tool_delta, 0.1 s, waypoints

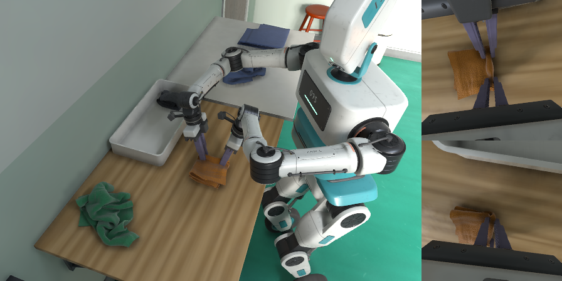R 0 977 901, 23 96 -15, 32 7 94, 16. L 81 979 874, -27 96 2, 31 7 95, 13. Base. Camera 1788, 2 70 71, 100 -3 0

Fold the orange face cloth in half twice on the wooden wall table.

R502502502500501500503 L500500501500500500506 B500500500
